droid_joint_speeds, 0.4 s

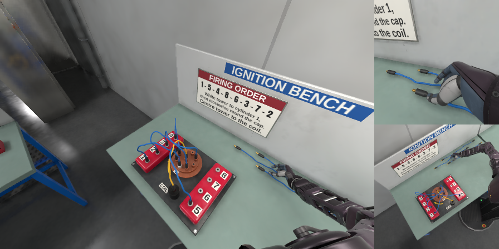R joints -7 62 -36 57 55 15 80, 377 -528 870, 55 38 -74, 57 -82 0, 17, tips 12 19 104, 13 60 105, 6 37 62, -8 34 56, -18 33 50. Torso joints 846. Base. Camera 129 -22 1569, 68 -15 -72, -22 -98 0

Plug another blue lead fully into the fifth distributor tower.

[0.01, 0.00, -0.01, -0.01, -0.01, 0.00, 0.02, 0.79, 0.000, 0.000, 0.000, 0.000, 0.000, 0.000, 0.000, 0.000, 0.000, 0.000, 0.000, 0.000, 0.000, 0.000, 0.000, 0.000, 0.000, 0.000, 0.000]
